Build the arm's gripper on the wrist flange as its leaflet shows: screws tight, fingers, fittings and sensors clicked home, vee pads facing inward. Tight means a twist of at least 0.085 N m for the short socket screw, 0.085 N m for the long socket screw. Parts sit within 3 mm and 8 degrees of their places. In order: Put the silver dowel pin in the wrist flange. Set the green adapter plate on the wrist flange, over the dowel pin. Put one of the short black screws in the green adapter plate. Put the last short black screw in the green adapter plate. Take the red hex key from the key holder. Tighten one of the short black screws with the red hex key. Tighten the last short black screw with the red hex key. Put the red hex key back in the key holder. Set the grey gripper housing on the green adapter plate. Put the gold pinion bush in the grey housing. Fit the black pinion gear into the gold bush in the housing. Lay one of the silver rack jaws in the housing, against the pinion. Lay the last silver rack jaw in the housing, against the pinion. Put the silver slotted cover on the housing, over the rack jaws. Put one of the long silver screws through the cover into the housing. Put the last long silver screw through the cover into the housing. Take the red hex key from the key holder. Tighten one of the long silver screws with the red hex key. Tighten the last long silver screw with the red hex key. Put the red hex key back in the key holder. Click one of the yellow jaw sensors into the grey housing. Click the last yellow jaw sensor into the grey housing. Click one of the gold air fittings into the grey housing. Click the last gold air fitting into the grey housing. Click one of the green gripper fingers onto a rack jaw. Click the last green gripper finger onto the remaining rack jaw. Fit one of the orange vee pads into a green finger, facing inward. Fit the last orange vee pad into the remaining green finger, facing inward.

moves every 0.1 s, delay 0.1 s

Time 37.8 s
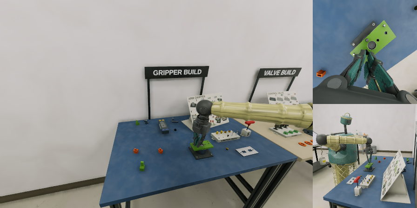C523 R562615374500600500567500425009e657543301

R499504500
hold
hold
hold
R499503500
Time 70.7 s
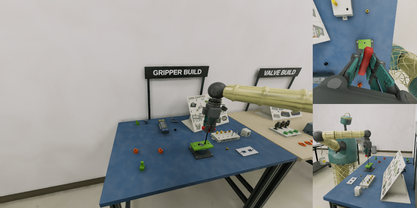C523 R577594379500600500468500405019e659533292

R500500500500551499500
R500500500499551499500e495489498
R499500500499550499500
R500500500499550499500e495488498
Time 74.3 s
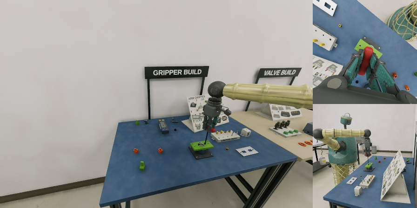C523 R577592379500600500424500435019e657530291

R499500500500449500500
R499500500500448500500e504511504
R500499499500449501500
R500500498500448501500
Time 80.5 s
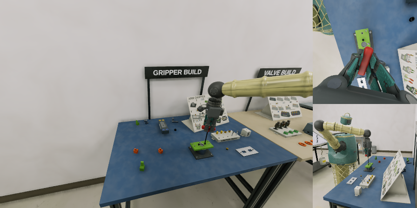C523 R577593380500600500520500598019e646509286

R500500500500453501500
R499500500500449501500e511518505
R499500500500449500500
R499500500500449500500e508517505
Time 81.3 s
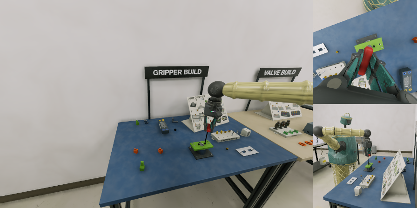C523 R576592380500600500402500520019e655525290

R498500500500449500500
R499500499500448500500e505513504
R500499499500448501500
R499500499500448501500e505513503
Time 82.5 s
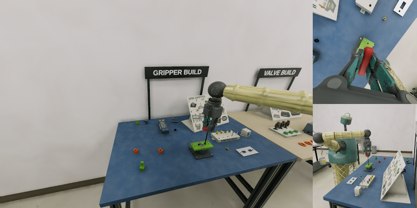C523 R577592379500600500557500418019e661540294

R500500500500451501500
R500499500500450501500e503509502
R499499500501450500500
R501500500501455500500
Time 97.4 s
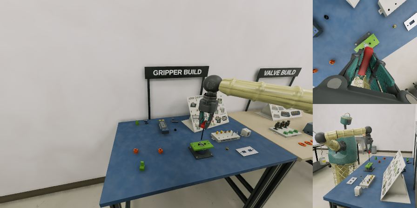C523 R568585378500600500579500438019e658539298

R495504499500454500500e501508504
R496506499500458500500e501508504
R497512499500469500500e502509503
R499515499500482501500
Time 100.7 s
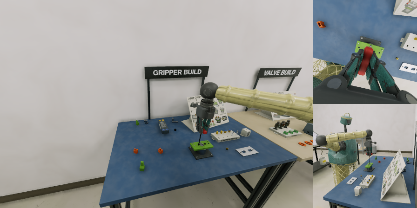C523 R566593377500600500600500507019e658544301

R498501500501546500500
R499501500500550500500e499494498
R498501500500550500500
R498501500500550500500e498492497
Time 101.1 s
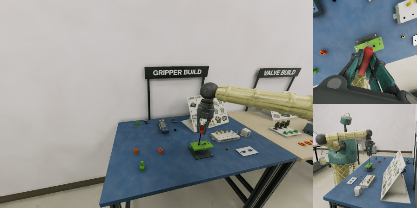C523 R566594377500600500581500441019e657541300

R498501500500550500500
R498501500500550500500e498493498
R498501500500550500500
R499501500500550500500e498492497
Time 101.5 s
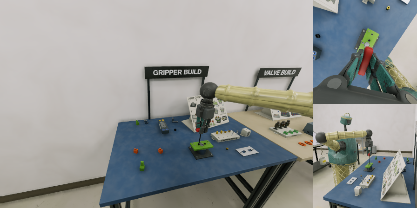C523 R565593377501600500517500401019e656536299

R499501500500551500500
R498501500500550500500e498491497
R499501500500550500500
R499501500500549500500e498491496
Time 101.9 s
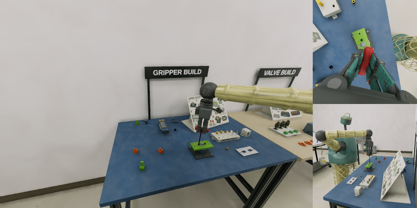C523 R565593377501600500451501413019e655533298

R498501500500551500500
R498501500500552500500e496490497
R499501500500553501500
R499501500500553501500e496489496
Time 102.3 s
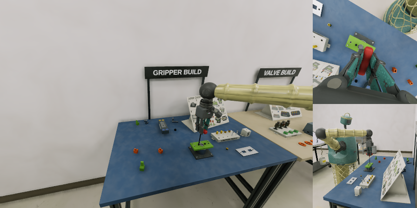C523 R565593377501600500404501472019e653528297

R498501500500552501500
R498501500500552500500e495487496
R498501500500552500500
R498501500500552501500e494486494
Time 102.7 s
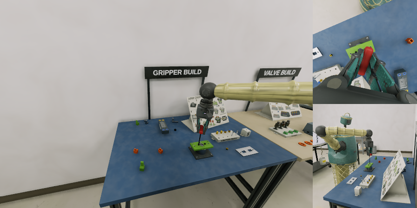C523 R565594378502600500420501559019e649520294

R499501499500552501500
R498501499500553501500e493485494
R498501499500550501500
R498500500500543501500e492486495
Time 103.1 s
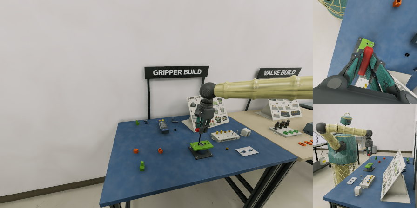C523 R566594378501600500478500597019e646514292

R498500500500533501500
R498500500500517502500
hold
hold
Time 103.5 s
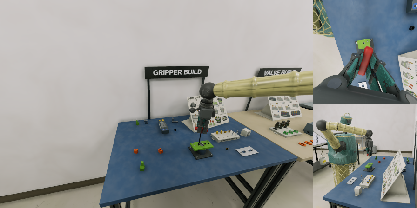C523 R566594377501600500526500596019e643508291

R497498500500495502500
R497495500500490501500
R497494500500482502500e508510501
R498496500500472502500e512516502
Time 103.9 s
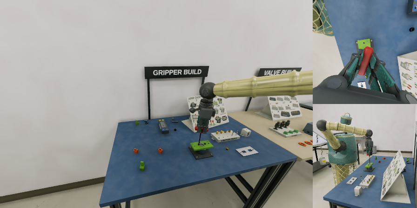C523 R565593377501600500516500599019e644510291

R501499500500461501500e512517504
R500500500500453501500
R499499500500449500500e510518506
R499499500500448500500
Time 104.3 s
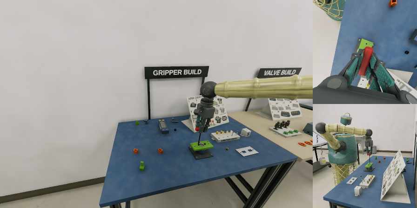C523 R565592377500600500455500590019e649518293

R499500500500449501500e507517506
R499500500500448501500
R499500499500448500500e506515505
R499499499500448500500
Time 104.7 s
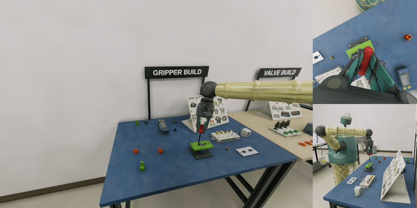C523 R565592377500600500405500531019e652524295

R499500500500448500500e506514505
R499500500500448501500
R499501499500449501500e505513504
R500500499500449500500
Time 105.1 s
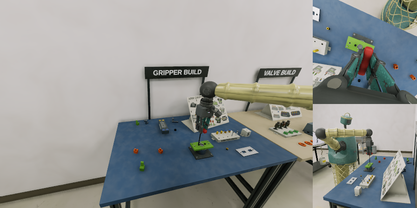C523 R565592377500600500411500454019e654531297

R499499499500449500500e504512503
R499499499500448501500
R500500499500448501500e504512503
R500500500500448500500
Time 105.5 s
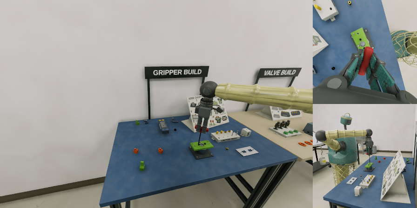C523 R565592377500600500470500404019e656535298

R500500500500448500500e503511504
R500500499500448501500
R501500499500448501500
R500500500500449501500e503510502
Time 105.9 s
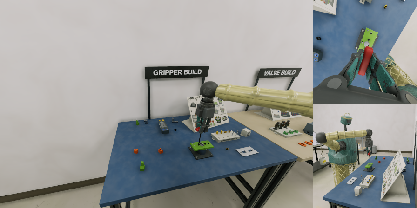C523 R565592377500600500539500408019e657539299

R499499500500449500500
R500499500500450500500
R500499500500450501500e503509502
R501500500500450501500
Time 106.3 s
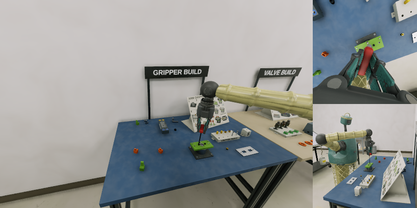C523 R566592377500600500592500461019e658542300

R501501500500455501500e503509501
R499500500500462500500
R499499500500474500500
R500499500
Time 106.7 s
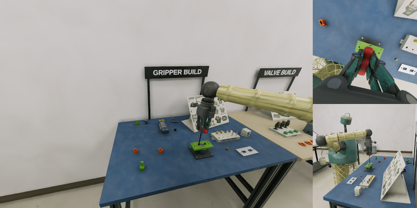C523 R566592377500600500594500533019e658546301

R500500500500498500500
hold
hold
R499500500
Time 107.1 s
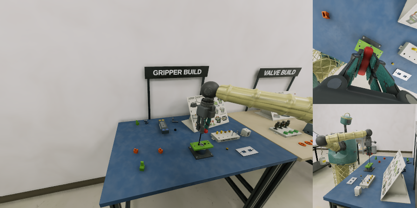C523 R566592377500600500593500538019e658546301

R499502499
R499504500
R500504500
R499503499500505500500
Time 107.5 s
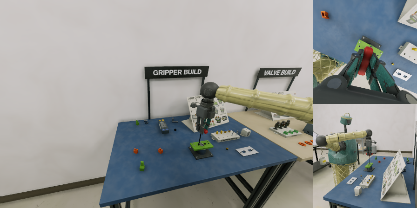C523 R566593377500600500593500538019e658546301

R499501499500513500500e501502500
R499501500500526500500
R499501500500541500500
R498501499500549500500e499494498
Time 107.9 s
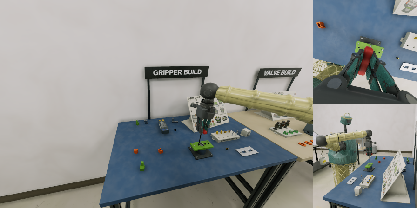C523 R566594377500600500600500499019e658545301

R498501499500550500500
R498501500500551500500e499494498
R498501500500552500500
R498501500500551500500
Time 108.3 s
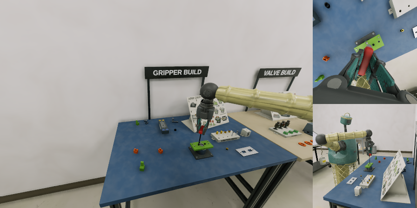C523 R566594377501600500577500436019e658542300

R498501500500551500500e498493498
R498501500500551500500
R498501500500551501500e498493498
R498501500500551501500
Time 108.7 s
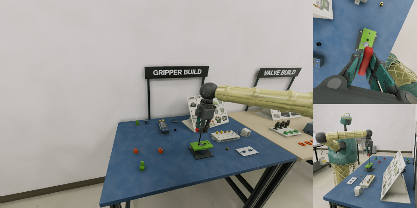C523 R565594377501600500510500400019e656538299

R498501500500551501500e498492497
R498501500500551501500
R498501500500551500500e497491497
R498501500500551500500
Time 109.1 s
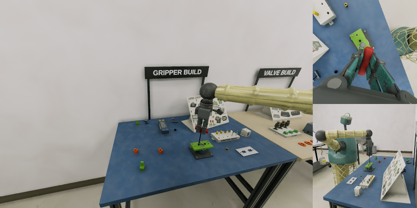C523 R565594377501600500429501430019e655532298

R498501500500551501500e497491497
R499501500500551501500
R498501500500550501500e497490496
R498501500500551501500
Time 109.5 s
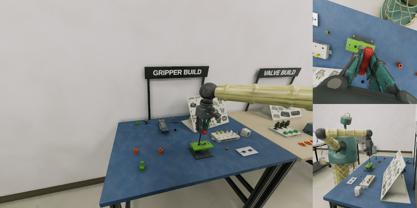C523 R565594377501600500400501491019e653528297

R498501500500551501500e496489496
R498501500500551501500
R498501500500551501500e495488496
R498501499500550501500
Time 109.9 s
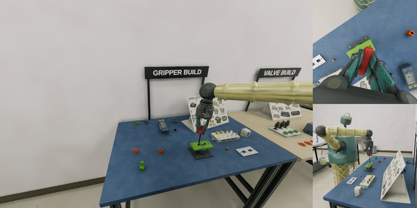C523 R565594378501600500430501571019e650521295

R498501499500551501500e494487495
R497501499500552501500
R497501500500549501500e492485495
R497501500500543502500
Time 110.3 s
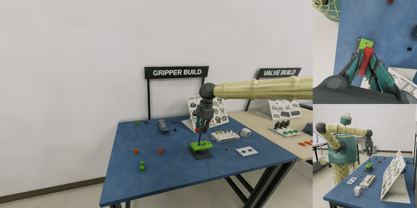C523 R565594377502600500500500600019e646513292

R498501500500529502500
R498501500500512502500
hold
R498501500500500502500
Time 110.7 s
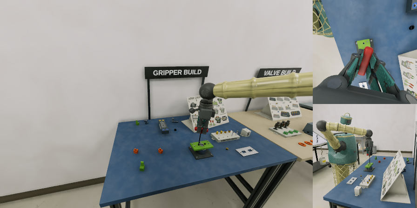C523 R565594377502600500526500597019e643510291

hold
hold
R497498499500495502500e506507500
R497495499500490502500
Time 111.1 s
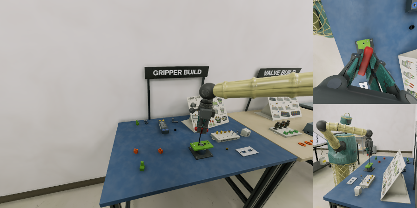C523 R565594377501600500525500597019e643510291

R498495499500482502500
R498495499500473502500e509513501
R500498500500462501500e511518504
R500500501500452501500
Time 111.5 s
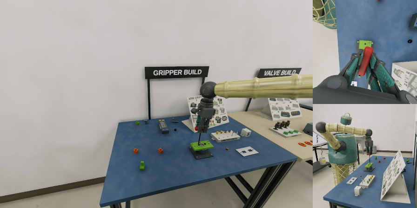C523 R565592377500600500492500600019e647513292

R499500500500449501500e508517506
R498499499500449500500
R499500499500449500500e507516506
R500500500500449500500
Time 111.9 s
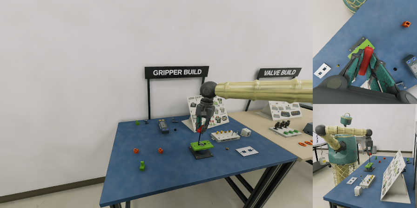C523 R565592377500600500424500565019e650521294

R500501500500449500500e506515505
R499500499500448500500
R499499499500448500500e506514504
R500499499500448501500
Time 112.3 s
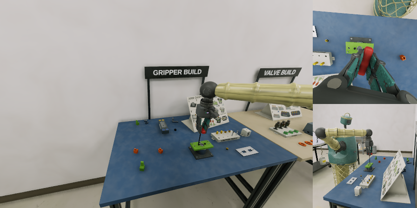C523 R565592377500600500400500491019e653527296

R500500500500449501500e504513504
R499500500500449500500
R499500500500449500500e503511504
R500500499500449500500
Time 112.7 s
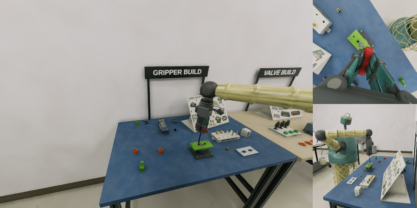C523 R565592377500600500444500417019e655534298

R501500499500448501500e505512502
R500499500500448501500
R500500500500448500500e503511504
R500500500500448500500
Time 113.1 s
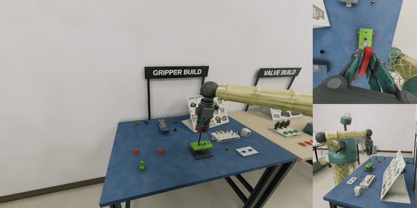C523 R566592377500600500520500402019e657539299

R500500500500448501500
R501499500500449501500e503510502
R500499500500450500500
R500500500500450500500
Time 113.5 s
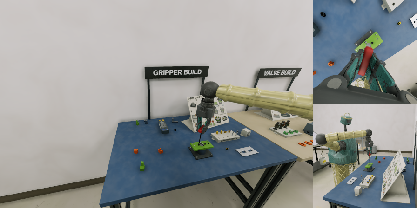C523 R566592377500600500583500445019e658543300

R499500500500451501500e502510503
R499500500500450501500
R500500501500455500500
R500499501500462500500e501506502
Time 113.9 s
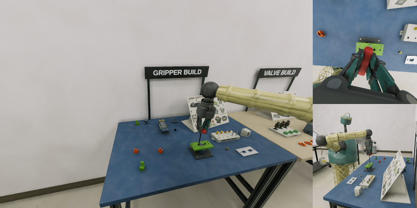C523 R566593377500600500599500515019e658546301

R499499500500474500500
R500500500
R499500500500498500500
hold
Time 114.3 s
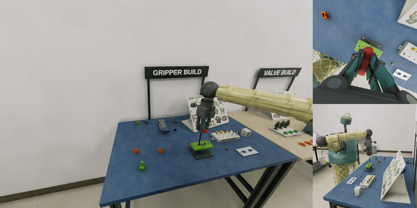C523 R566592377500600500593500537019e658547302

hold
R500500500
R500502499
R499504499
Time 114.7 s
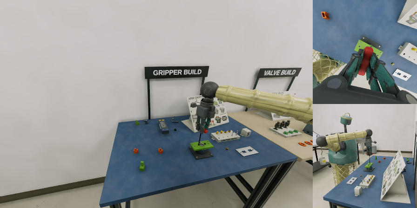C523 R566593377500600500593500538019e659547302

R499504500
R499503500500505500500
R500503499500513501500
R499501499500526500500
